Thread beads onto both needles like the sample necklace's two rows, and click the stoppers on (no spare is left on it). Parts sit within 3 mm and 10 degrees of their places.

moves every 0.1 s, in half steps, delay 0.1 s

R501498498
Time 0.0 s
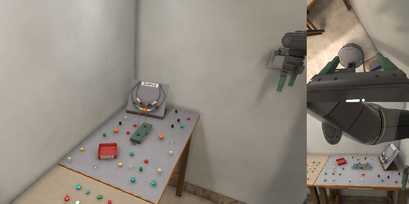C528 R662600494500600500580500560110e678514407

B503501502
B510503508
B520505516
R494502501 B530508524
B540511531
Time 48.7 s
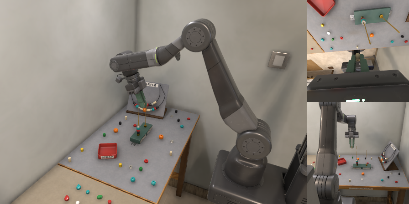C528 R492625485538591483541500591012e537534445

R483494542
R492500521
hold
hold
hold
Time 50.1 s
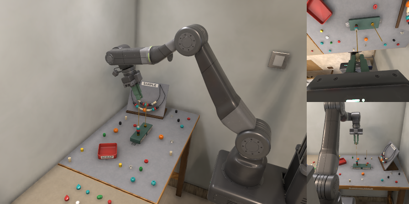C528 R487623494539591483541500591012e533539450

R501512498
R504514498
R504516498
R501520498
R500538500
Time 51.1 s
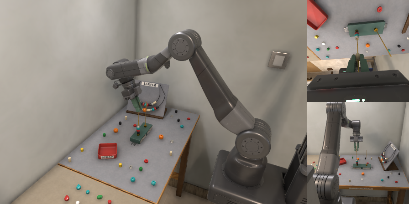C528 R487642494539590483541500591012e528545453

R501558498
R501548498
R501532498
R503522500
R501512498
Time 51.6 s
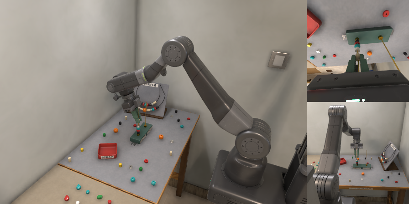C528 R487658494539590483541500591012e523551456

R501508498
hold
hold
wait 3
R501496498
hold
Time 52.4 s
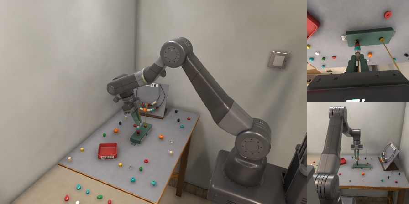C528 R487660494539591483541500591012e522552456

hold
hold
R503498500500500500529
hold
hold
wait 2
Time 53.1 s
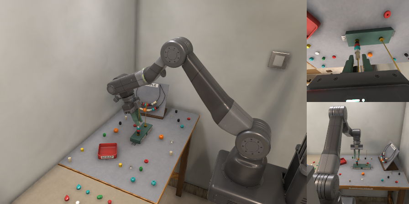C528 R487659494539591483541500591035e522552456

hold
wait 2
R490482503
R481464506500500503500
R482446504504500505500
R494436498504500508500
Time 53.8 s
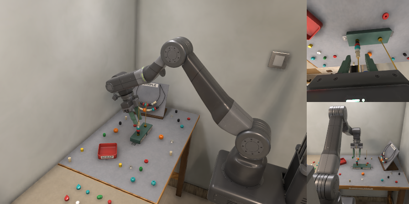C528 R485656495538591483541500591041e522552456

R518436489504500511500
R544444481505500514500
R570458480508500516500
R586474485508500519500
R592500494510500520500
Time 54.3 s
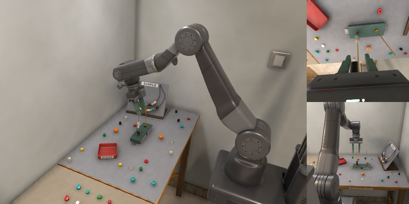C528 R492642492528595487541500591041e536536449

R588524506510500520500
R575550514510500520500
R561570519508500519500
R544586518508500519500
R531592516508500516500
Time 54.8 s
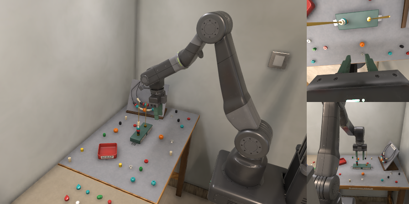C528 R513650494510599495541500591041e551527448

R517590510506500512500
R509580504504500508500
R504562501
R503542500
R503520500502500501500
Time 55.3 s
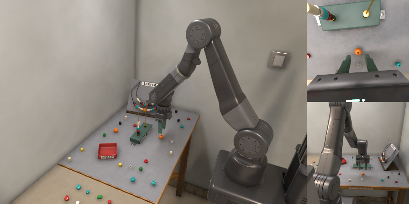C528 R517673497500600499541501591041e544535457

hold
R501498498
hold
hold
hold
R498512499
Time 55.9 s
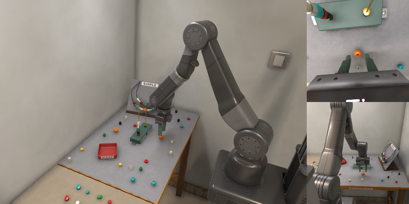C528 R518675497500600500541500591041e542536458

R498526499
R498534499
R500530500
R501522498
R501514498
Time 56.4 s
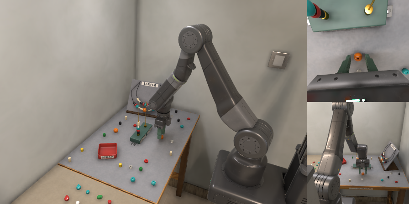C528 R517682497500600500541500591041e538540461

R501506498
hold
hold
R501498498500500500482
hold
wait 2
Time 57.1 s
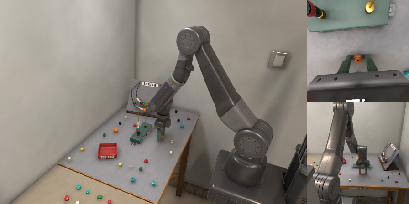C528 R517684497500600500541500591041e537542462

hold
hold
R501498498500500500496
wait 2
R501480498
R498456499
R492428497
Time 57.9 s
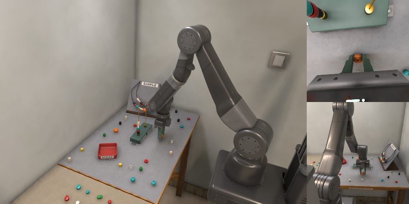C528 R517681497500600500541500591026e538541461

R485412496
R478402496
R472400497
R466400495
R464402495
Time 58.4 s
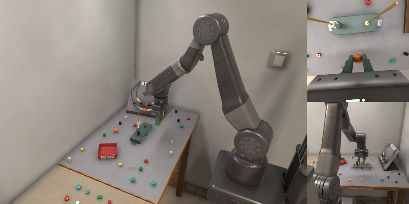C528 R512657497500600500541500591026e549529451

R461402495
R458404496
R451408495
R448414496
R442430497
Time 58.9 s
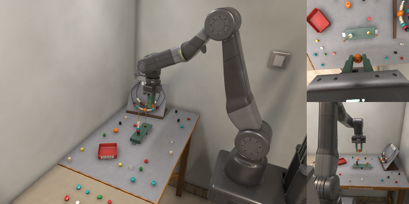C528 R500632496500600500541500591026e556523443

R440450497
R447476497
R461494495
R480500497
hold
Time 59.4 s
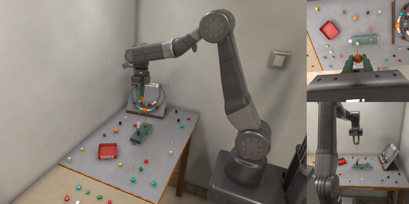C528 R486623495500600500541500591026e551525442

hold
hold
R501502498
R501508498
R501512498
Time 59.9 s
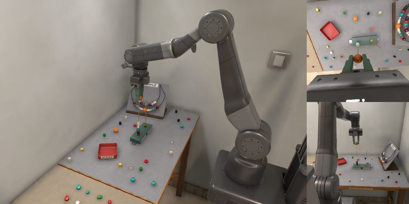C528 R486624495500600500541500591026e551525442

R501512498
R501516498
R503522500
R503538500
R501552498
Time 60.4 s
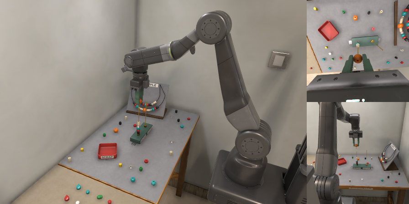C528 R486629495500600500541500591026e549526443

R501560498
R501560498
R501550498
R501538498
R501526498
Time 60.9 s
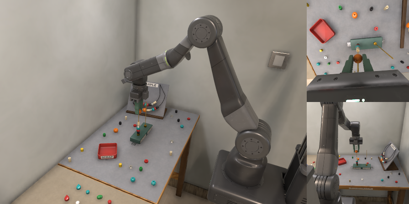C528 R486644495500600500541500591026e543530446

R503520500
hold
R501502498
hold
hold
R501498498500500500512
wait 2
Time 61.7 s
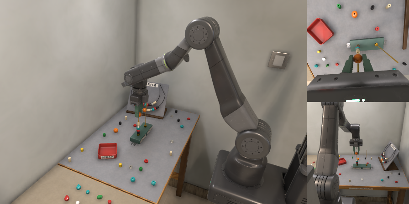C528 R486647495500600500541500591026e541532447

hold
hold
hold
R483496500
R460496497
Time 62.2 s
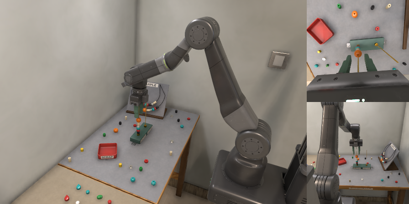C528 R486647495500600500541500591038e541532447

R434502481502500501500
R419506464502500504500
R411512448502500507500
R412516444504500508500
R415520441504500511500
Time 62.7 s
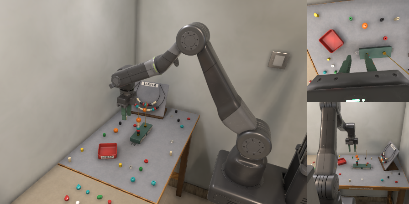C528 R468649488498600501541500591038e532537444

R416522439504500511500
R417524440506500512500
R416526442505500514500
R416526442505500514500
R419528441505500514500
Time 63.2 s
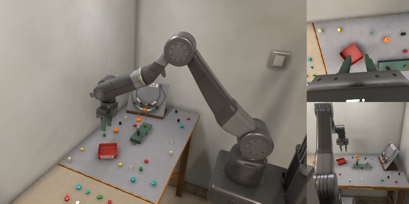C528 R445655472488599505541500591038e521545435

R419532441505500514500
R419534444505500514500
R418536446506500512500
R420538447506500512500
R426540452504500511500
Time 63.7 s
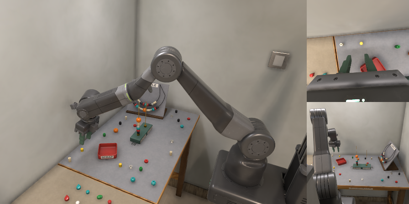C528 R423664457477597510541500591038e510556426

R437540460
R458534473501500506500
R476528485
R492514494
hold
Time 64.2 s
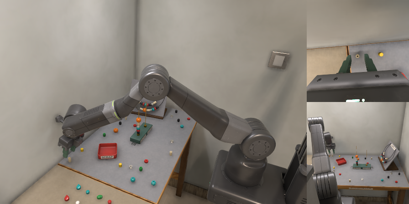C528 R408674447472595512541500591038e501569421

hold
hold
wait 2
R502498504
hold
R503498502
